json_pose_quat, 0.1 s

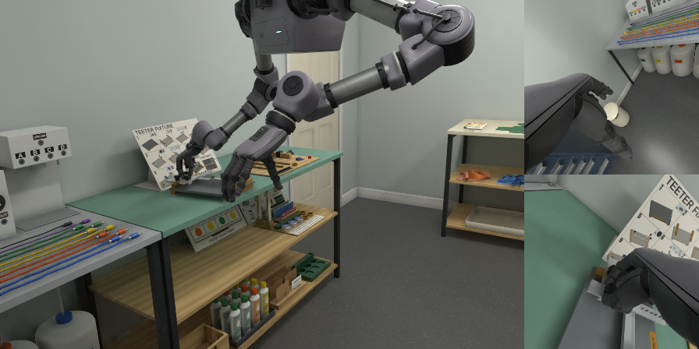R 241 -552 78, 0 1 -100, 52 -85 0, 17, tips 16 31 124, 22 63 125, 5 64 126, -12 43 56, -28 40 51. L 320 390 278, 0 0 -100, -100 0 0, 96, tips 15 12 123, 26 -105 124, 5 -106 125, -16 -106 122, -40 -102 103. Base. Camera 647 1191 541, -38 -89 -26, -91 41 -4
{"right": {"position": [0.241, -0.552, 0.078], "rotation": [0.003, -0.962, -0.272, -0.003], "gripper": 0.017, "thumb": [0.016, 0.031, 0.124], "index": [0.022, 0.063, 0.125], "middle": [0.005, 0.064, 0.126], "ring": [-0.012, 0.043, 0.056], "little": [-0.028, 0.040, 0.051]}, "left": {"position": [0.320, 0.390, 0.278], "rotation": [0.001, -0.707, 0.707, 0.000], "gripper": 0.096, "thumb": [0.015, 0.012, 0.123], "index": [0.026, -0.105, 0.124], "middle": [0.005, -0.106, 0.125], "ring": [-0.016, -0.106, 0.122], "little": [-0.040, -0.102, 0.103]}, "base": [0.000, 0.000, 0.000]}

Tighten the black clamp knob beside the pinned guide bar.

{"right": {"position": [0.240, -0.555, 0.078], "rotation": [0.001, -0.999, -0.034, -0.002], "gripper": 0.002, "thumb": [0.017, 0.043, 0.120], "index": [0.022, 0.058, 0.124], "middle": [0.005, 0.055, 0.122], "ring": [-0.012, 0.042, 0.056], "little": [-0.027, 0.039, 0.052]}, "left": {"position": [0.321, 0.390, 0.278], "rotation": [0.000, -0.707, 0.707, 0.000]}}
